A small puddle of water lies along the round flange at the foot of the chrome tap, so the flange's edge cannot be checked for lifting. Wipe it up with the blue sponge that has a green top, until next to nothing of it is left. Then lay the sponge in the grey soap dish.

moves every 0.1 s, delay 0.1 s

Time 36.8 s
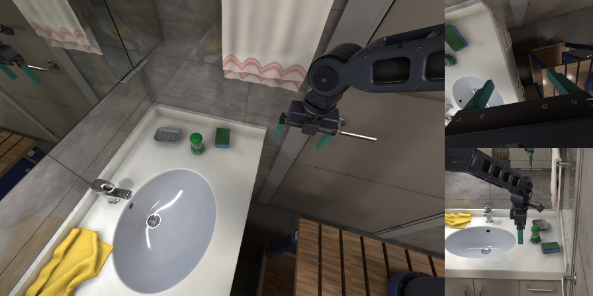C555 R556612333500600500596500471110e629494250

hold
R495504504501499500500
R488510511502499500500
R477519521504497499500
R467527530506496498500
R460534536507495498500
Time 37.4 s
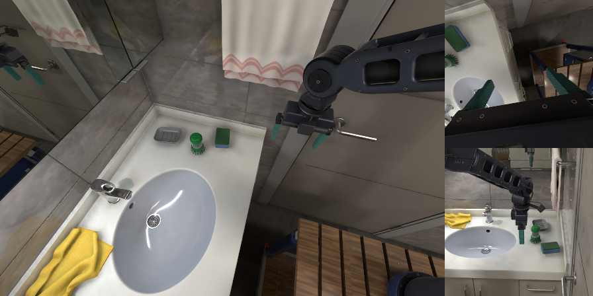C555 R553615335500600502596500472110e626495253

R456537539508495498500
R454538540508495499500
R454538541509494499500
R453538542509494499500
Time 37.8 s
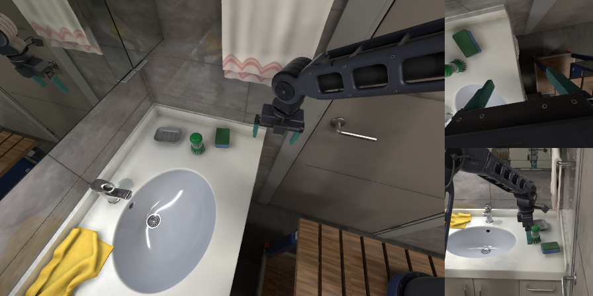C555 R541625347502600509597500477110e613500265

R453538542509494499500
R453539541509495499500
R454539542509495499500
R454539542509494499500
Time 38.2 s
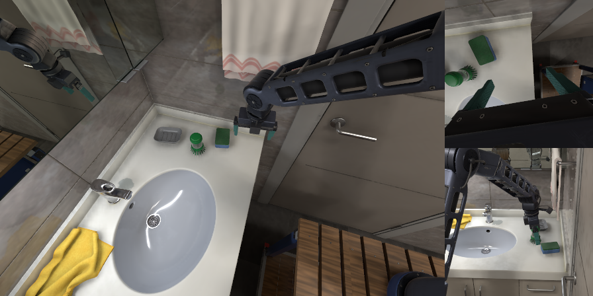C555 R527637360503598518599500483110e599509276

R453538542509494499500
R454537541509494499500
R455536539508495499500
R462531534507496500500
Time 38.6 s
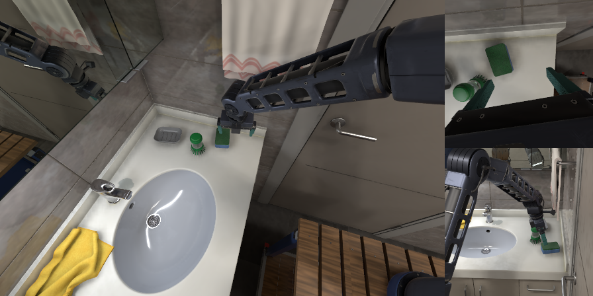C555 R513649372503596527599500489110e584520285

R471524526506497500500
R480515517
R488509510503498500500
R494504506
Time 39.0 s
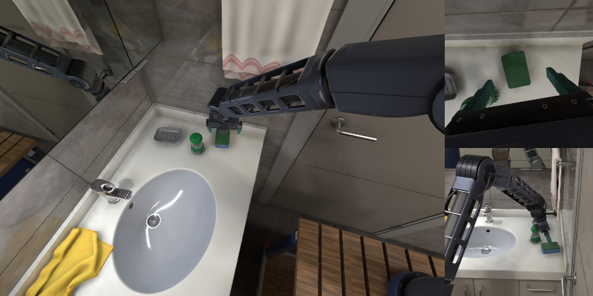C555 R502657381503594533600500492110e574530290

hold
hold
hold
R500501500
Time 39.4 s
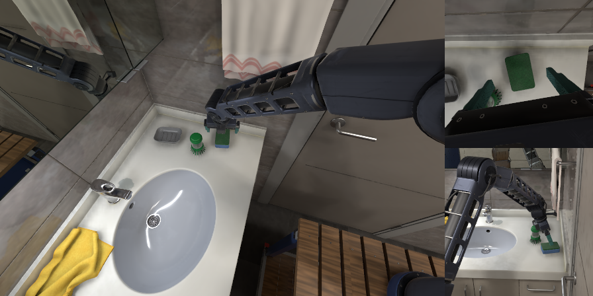C555 R501658383502594534600500493110e573531291

R500509501
R500519502
R501528504
R501532504
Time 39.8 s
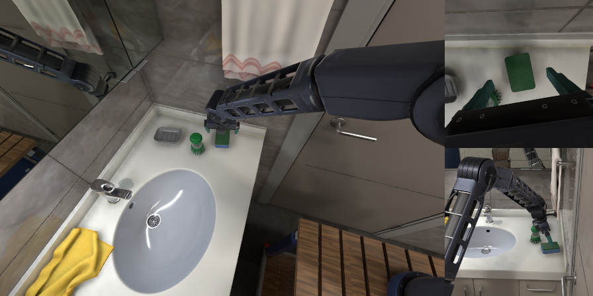C555 R501660383502594534600500493110e572532292

R500528503
R500523502500500500460
R500516502500500500460
R500512501500500500460
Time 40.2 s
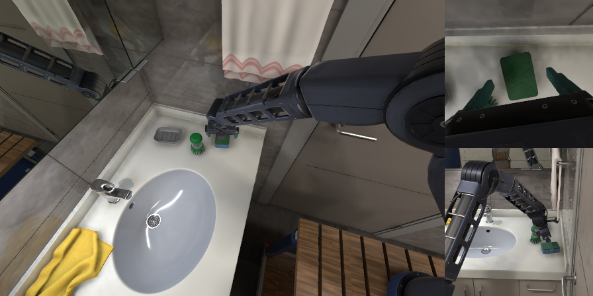C555 R501669384502594534600500493110e569537294

R500508501500500500460
R500504500500500500461
hold
hold
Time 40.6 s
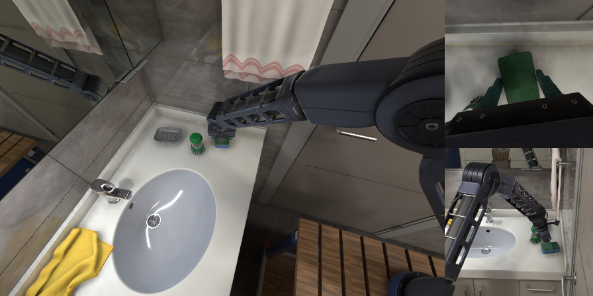C555 R501672385503594534600500493070e568538295

R500500500
hold
hold
hold
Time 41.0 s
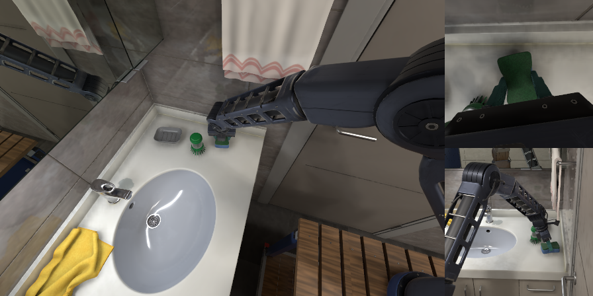C555 R501672385503594534600500493049e568538295

R497488497
R493475492500498500500
R490458482500493500500
R489448472500488500500
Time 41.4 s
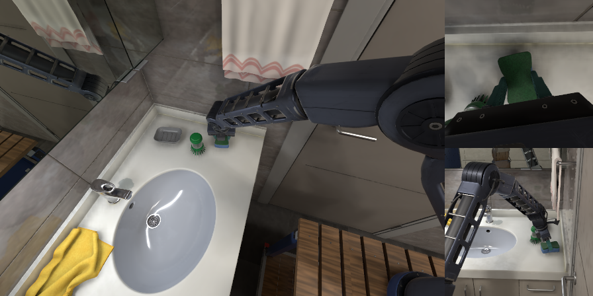C555 R500670384502594534600500494049e568537294

R490443462500481500497
R492443455500476500496
R493444450500472500508
R493444448500470500497
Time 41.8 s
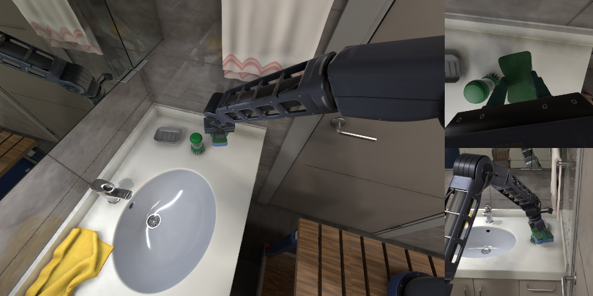C555 R497654374497594534599500510047e576526287

R491445447500468500500
R487447445500466500500
R481451444499462500500
R476456443499458500500
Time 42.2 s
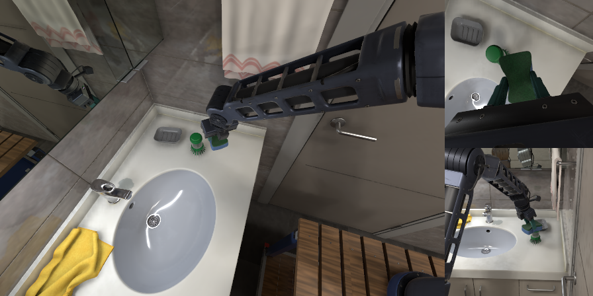C555 R494637358486594532591500542045e590514280

R469465445499454500500
R464474448500451500500
R458486453500450500500
R454496458500450500500
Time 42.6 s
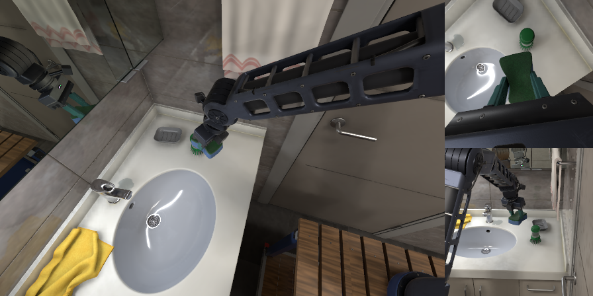C555 R486625341474594522562500578045e600510279

R449509465499450500500
R445519471499451501500
R442531479499452501500
R442539485499455501500
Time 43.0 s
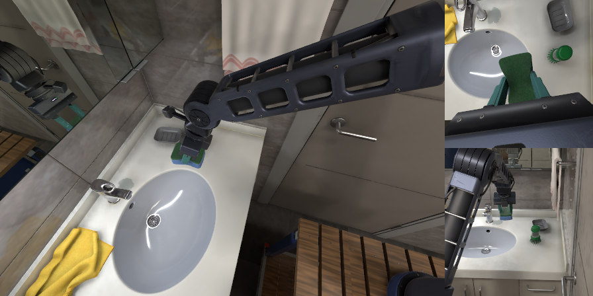C555 R471626329467594505514499599045e598516291

R442546490499458500500
R444549495500461500500
R446552498500464501500
R448553501500466501500
